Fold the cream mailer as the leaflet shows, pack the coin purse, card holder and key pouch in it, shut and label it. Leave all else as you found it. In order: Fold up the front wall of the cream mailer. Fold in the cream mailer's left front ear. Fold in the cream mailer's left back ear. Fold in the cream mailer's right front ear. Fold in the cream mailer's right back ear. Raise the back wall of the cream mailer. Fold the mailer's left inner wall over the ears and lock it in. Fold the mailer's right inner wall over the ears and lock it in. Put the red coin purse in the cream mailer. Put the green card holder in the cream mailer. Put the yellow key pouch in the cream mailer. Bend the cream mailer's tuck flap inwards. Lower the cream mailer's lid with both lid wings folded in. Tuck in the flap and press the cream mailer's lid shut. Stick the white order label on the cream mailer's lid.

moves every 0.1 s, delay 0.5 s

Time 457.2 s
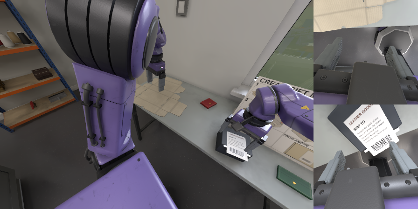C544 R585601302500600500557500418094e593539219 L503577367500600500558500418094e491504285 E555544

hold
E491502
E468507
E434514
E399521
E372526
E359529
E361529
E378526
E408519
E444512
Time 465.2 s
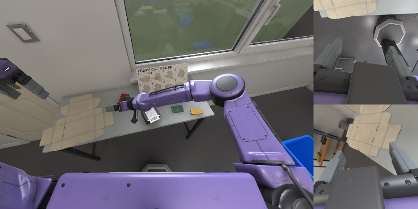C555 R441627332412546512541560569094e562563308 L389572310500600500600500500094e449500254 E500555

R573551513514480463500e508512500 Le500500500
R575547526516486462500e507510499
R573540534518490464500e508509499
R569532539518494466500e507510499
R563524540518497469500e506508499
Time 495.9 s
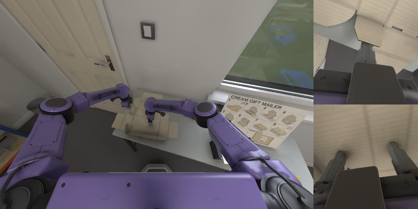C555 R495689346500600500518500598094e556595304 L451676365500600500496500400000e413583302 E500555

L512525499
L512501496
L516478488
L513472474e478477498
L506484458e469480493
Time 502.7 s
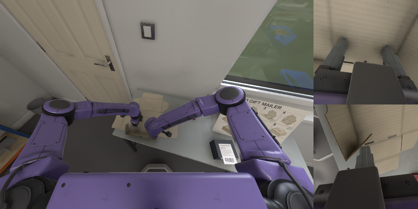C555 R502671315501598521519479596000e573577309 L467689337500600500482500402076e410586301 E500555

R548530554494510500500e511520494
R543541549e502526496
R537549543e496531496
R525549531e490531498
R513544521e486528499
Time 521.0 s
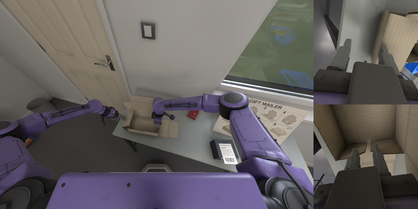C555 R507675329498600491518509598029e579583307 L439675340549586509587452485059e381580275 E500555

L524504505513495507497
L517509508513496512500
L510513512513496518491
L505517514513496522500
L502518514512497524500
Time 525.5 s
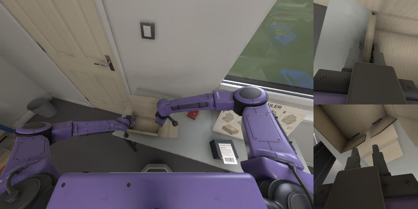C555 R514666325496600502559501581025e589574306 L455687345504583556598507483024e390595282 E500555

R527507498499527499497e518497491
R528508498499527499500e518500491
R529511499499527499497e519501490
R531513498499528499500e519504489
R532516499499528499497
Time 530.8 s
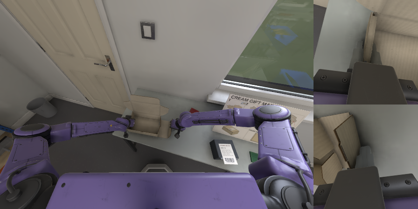C555 R530688323468594507593533483000e609585293 L455687344507582557598504482014e389596280 E500555

R487473503505502506500
R486469503510504510528e519496485
R484469504516506513500
R479470505518507514540
R470474508520509512530
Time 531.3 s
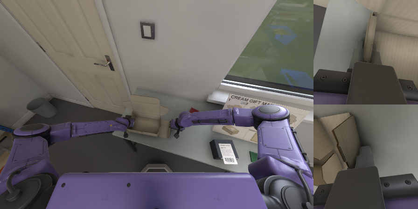C555 R530688323468595507593532483000e608585293 L455686344507582557598504482014e389596280 E500555

R463477512521510509519
R458484516521511504500
R455491520520512498500
R457498522519512491500
R458503522518511487497
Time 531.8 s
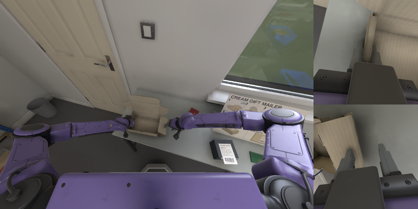C555 R525677324458588523587546484058e614584288 L455687345507582557598504482014e389596280 E500555

R499502504500500500500 L498503503500500500500
hold
R499501504500500500503
R499501503500500501500
R499500501
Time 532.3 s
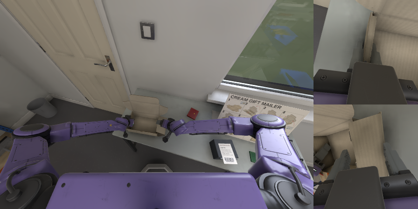C555 R514671327463581546586549484071e610594289 L454687345507582557598504482014e389596281 E500555

hold
hold
hold
hold
R505498500497497506522
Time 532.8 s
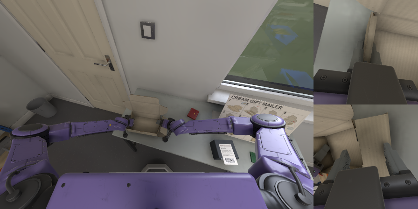C555 R514671327463581546586548484072e610594288 L454687344508583556598503482014e389595279 E500555

R510496499495495511500
R514503499496496514500
R512512499498497513500
R501519500
R487518503
R476506505502501501500
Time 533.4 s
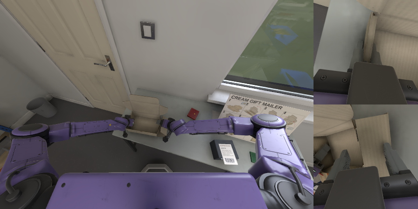C555 R514671327462581545586549484083e610594288 L454687344508583556598503482014e389595279 E500555

R469494507503502498500
R466486508505504496500
R465484509507506493500
R470488509509506492500 L504502500
R477493510510506492483
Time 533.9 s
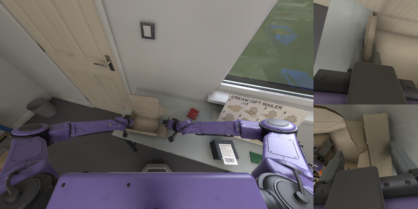C555 R517675327450576541579560486094e615594283 L454687344508583555598503482014e389595279 E500555

R490500509510507490500
R497501507509507489500
R500502505507505492500
R500501503
hold
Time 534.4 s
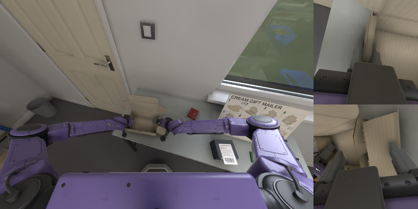C555 R506671330460578549584553485093e604599290 L453687345508583555598503482014e389595279 E500555

R500500501501500499483
hold
R500500501500500500500
hold
hold
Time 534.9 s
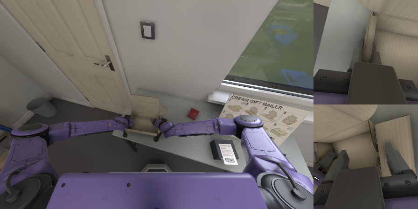C555 R505671332472576558588545484077e599603292 L454687344508583555598503482014e389595279 E500555

hold
hold
R500501500
R500501499
R500501498
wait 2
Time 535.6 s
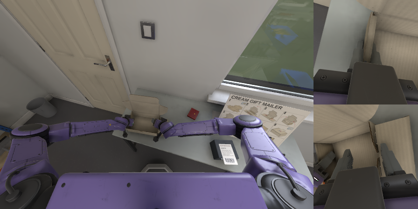C555 R505671332472576559588545484060e599602292 L454687344508583555598503482014e389595279 E500555

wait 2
R506494497496497506520
R513487494492494511534
R523486492488492515500
R531491490487490516500
R536504490487490516500
R537515491487490514500
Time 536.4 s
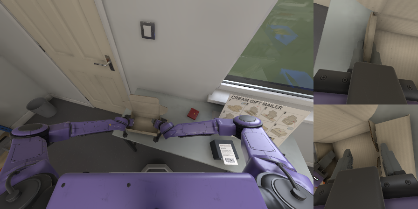C555 R505671331472576559588545484060e599603291 L454687344508583555598503482014e389595279 E500555

R529523493489491511500
R517528496491493507500
R506527499494495504500
R499523500
R497515500
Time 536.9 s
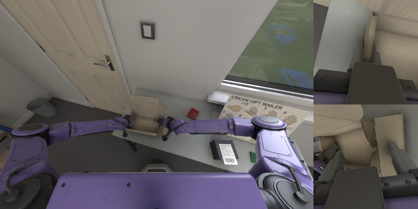C555 R512668328455577545582556486094e613594285 L454687344508583555598503482014e389595279 E500555

hold
R499503500
hold
hold
R493502503499500499500
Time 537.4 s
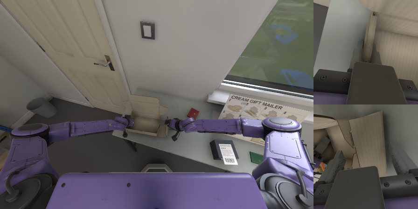C555 R519678326444576532577563486094e616591283 L454687344508583555598503482014e389595279 E500555

R487502504499500498500
R486502505
R489500504
R493498502
R496495501
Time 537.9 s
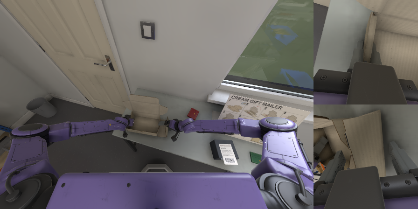C555 R519680326444576532577562486094e615592284 L454687344508583555598503482014e389595279 E500555

R495490501501501500500
R492484501502502500500
R488479502504504499500
R484477504507506497500
R479478506510508494500
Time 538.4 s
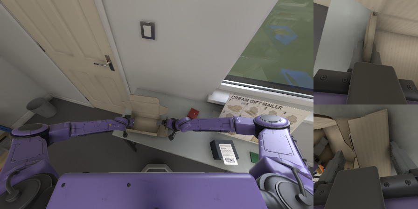C555 R515680328445578531578561486094e612593286 L454687344508583555598503482014e389595279 E500555

R474481508512509491500
R474487510513510489500
R477495511513510487486
R486501510512509486500
R495505508511507486500
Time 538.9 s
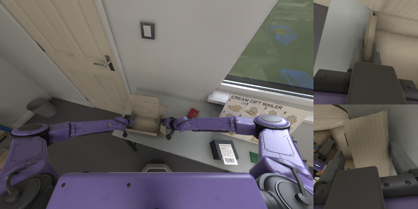C555 R512674328448577536579560485094e612593286 L454687344508583555598503482014e389595279 E500555

R500505506508505490500
hold
hold
R500501501501501499480
hold
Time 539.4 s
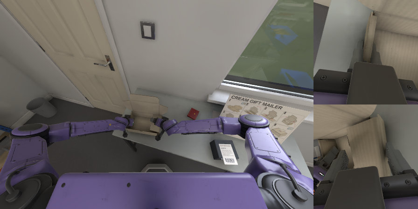C555 R504671331466577553586549484080e603600291 L454687344507583555598503483014e389595279 E500555

R499500500500500500500
hold
hold
R500500500
hold
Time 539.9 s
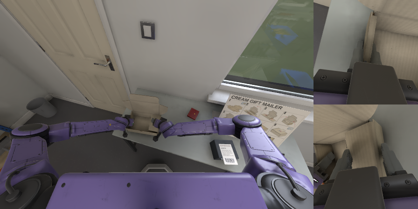C555 R504672332473577559588544483060e598603292 L454687344507583555598503483014e389595279 E500555

hold
R498508504501500492500
R497515508501501484500
R497520511502501477500
R499520511502502474497
R503520508500501474500
R506519505499501475496
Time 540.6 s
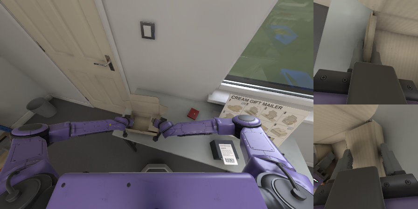C555 R504672332474577559589543483060e598603292 L454687344507583555598503483014e389595279 E500555

R509518502497500479500e472508503
R510517501497500482490e479508500
R511514499497500486491
R510511499498500488491
R509507499
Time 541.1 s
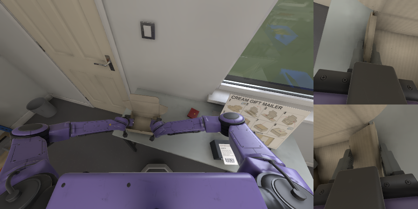C555 R504678335497580560597517483053e586605296 L454687344507583555598503483014e389595279 E500555

R507505499
hold
R503502500500500499500
hold
R502502500500500499473
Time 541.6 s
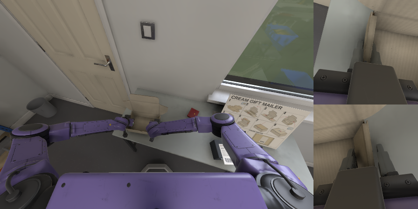C555 R508684335515581557598495482035e577608297 L454687344508583555598503482014e389595279 E500555

hold
hold
hold
hold
hold
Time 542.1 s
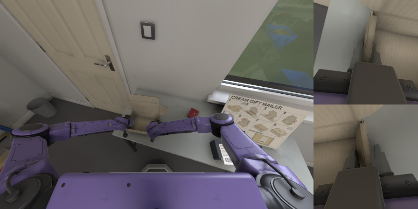C555 R509685335515581557598494483025e577608297 L454687344508583555598503482014e389595279 E500555

R501506501499501497509 L501502501501499501509
R502510501
R503514501499501498509
R502518501499501499509 L501502501501500501509
R503518500499501499509
R503518501
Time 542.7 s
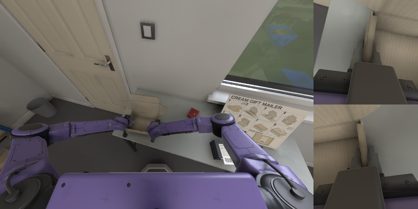C555 R509685335514580558598495483014e578608297 L454687344508583555598503482014e389595279 E500555

R503517501501500499500
hold
hold
R503515503504500498510
R503515503504500498508
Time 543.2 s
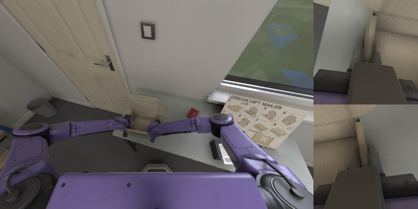C555 R509687336516581556598494482016e577608297 L454687345507583555598503482015e389595280 E500555

R502514503 L501502501501500500510
R502511503
R501508503
R501507503504500498496 L501503502
hold
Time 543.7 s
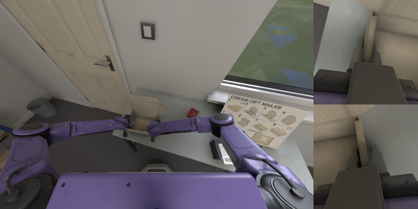C555 R509687335515583554598494482026e577608298 L454687345507583555598504482015e389595281 E500555

hold
hold
hold
hold
R501508502503500499503
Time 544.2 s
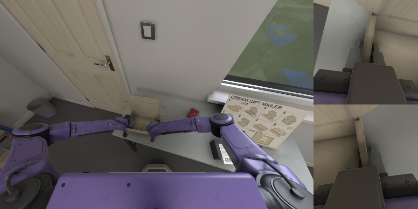C555 R509687335515583554598493482022e577608298 L454687345507583555598504482025e389595280 E500555

hold
R501508502503500499497
hold
hold
R501486500496501501500e508496501 L500483500494499501500
R501464498489501503500e517486505 L499464498487499502500
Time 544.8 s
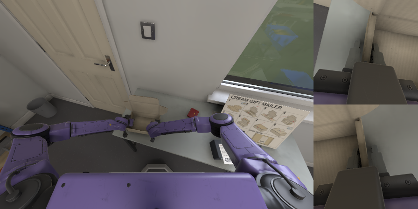C555 R509687335516582554598493482025e577608298 L454687345507583556598504482025e389595280 E500555

R501442496482501505500e524475508 L499444497481499503500
R504430494479502507540e528468509 L497435494478500503505
R521440493480504507540e537470503 L489436493476501501500
R540458494482506507540e548475494 L478442494475501499500
R558480496485509506535e557483483 L464451497475501496500
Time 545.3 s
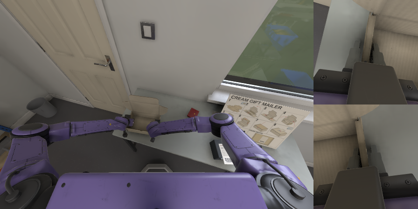C555 R509686334515584552598493482022e577608297 L454685344506584554598504482025e389594280 E500555

R569496497488511505500e561488474 L454457500475501494500
R575505498490512505500e560490468 L446462500476502493500
R577509500492512504500e556491465 L445464501477502492500
R576511506492512504500e549490465 L459473500483501494500
R574512515492512504500e540491468 L475483501
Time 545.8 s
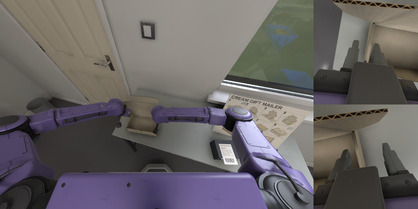C555 R516666333510595530598497479082e589598299 L449663343504596528598501482030e386581280 E500555

R571513526492513504500e528492476
R568513535492513504500e518494484 L497498501498500499500
R564513543492512504500e507497494
R560512548492512504500e499500501
R558512550493512504500e492501508
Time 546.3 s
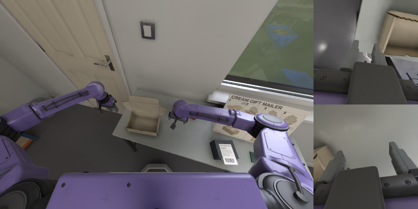C555 R543667333507598517594499465093e610594288 L431650343512599501598489482030e381574275 E500555

R555511548493511504500e486504513
R541508536495508503500
hold
L500500499
R503500503
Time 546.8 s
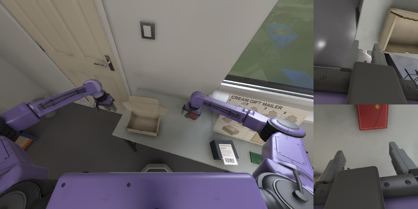C555 R568672346503600505587500451093e617592282 L430649343513599498597487482030e380573274 E500555

hold
hold
hold
hold
hold
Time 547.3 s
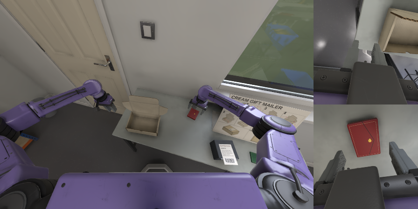C555 R580675357500600499583499444093e613593285 L430649342513599498597487482030e380573274 E500555

L500499499
R499499499 L500499498
L500499497
hold
hold
hold
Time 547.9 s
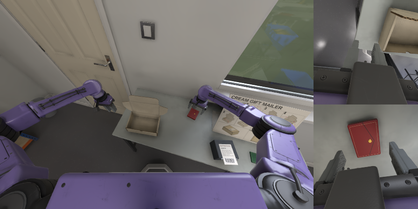C555 R580675357500600500583499444093e613593285 L430649342513599498597487482030e380573274 E500555

hold
R501518500
R501535500
R501545500e485520504
R501542501e485520503
R500529500
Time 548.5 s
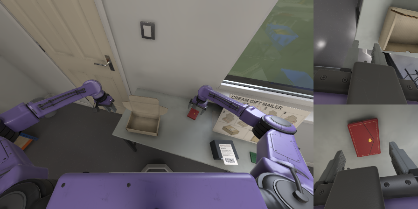C555 R580674357500600500583499444093e613593285 L430649342513599498597487482030e380573274 E500555

R500516500
hold
hold
hold
R500500500500500500469
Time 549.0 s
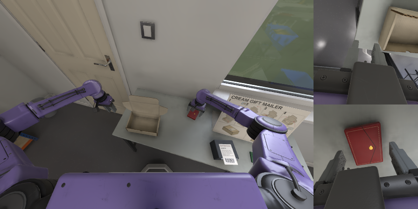C555 R581686357500600499583499444093e609598286 L430649342513599498597487482030e380573274 E500555

hold
hold
hold
hold
hold
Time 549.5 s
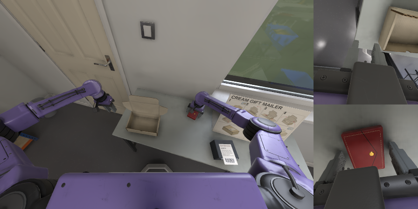C555 R581689357500600500583499444093e608599287 L430649342513599498597487482030e380573274 E500555

R500499500
R500491500
R500479500
R500462500
R501452500
R500459499e513484496
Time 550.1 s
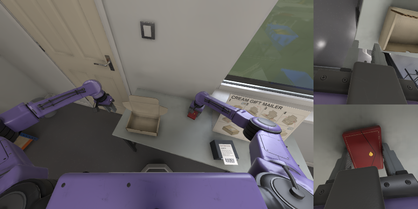C555 R581689357500600499583499444065e608599286 L430649342513599498597487482030e380573274 E500555

R500474499
hold
R500496500
hold
hold
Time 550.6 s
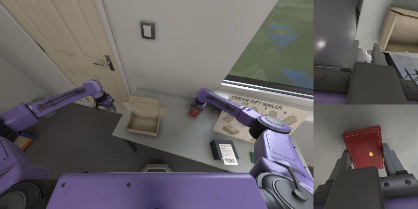C555 R581679357500600500583500444065e612595286 L430649342513599498597487482030e380573274 E500555

R482496488500497500500
R465492477500495500500
R448489466500492500500e504497497
R442487462500492500500e502498499
R440487460500491500500e499500501
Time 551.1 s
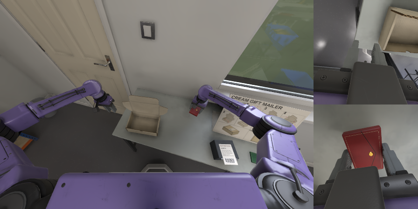C555 R581674357500600499583499444065e614593285 L430649342513599498597487482030e380573274 E500555

R439487460500491500500e495500505
R439486460500491500500e491499509
R439486460500491500500e488501511
R439486460499491500500e484503513
R438487461499491501500
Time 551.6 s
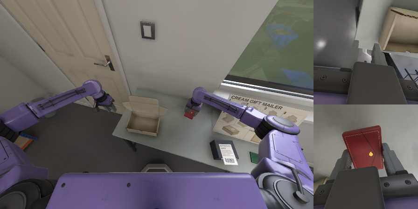C555 R566671348501600500586499450065e615592284 L430649342513599498597487482030e380573274 E500555

R436487466499491501500
R434488473500491500500e463503525
R431489483500491500500e454503528
R429491492500491500500e446504528
R428492502500491500500e440504526
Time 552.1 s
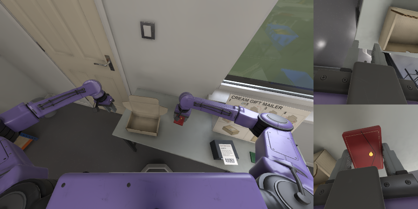C555 R544666334501600500592499460065e612592287 L430649342513599498597487482030e380573274 E500555

R427493509500491500500e435503523
R428497513500491501500e432505518
R432504515500492501500e433506512
R449523514500494501500e445514503
R468543511e460522495
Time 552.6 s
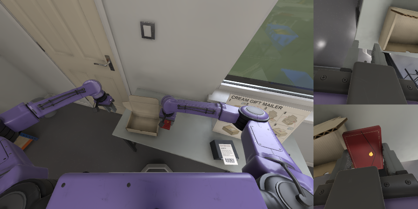C555 R518662326501600500596499471065e598593296 L430649342513599498597487482030e380573274 E500555

R486560508e472529490
R496566504e481531487
R501560502e486527487
R501549501e489522489
R502532501
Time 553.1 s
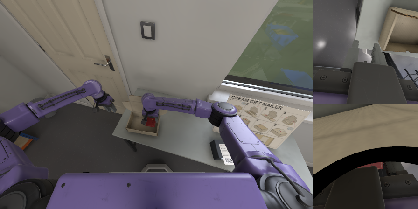C555 R494664330501600499598499481065e574595303 L430649342513599498597487482030e380573274 E500555

R501518500501499500512
hold
R501502500
hold
hold
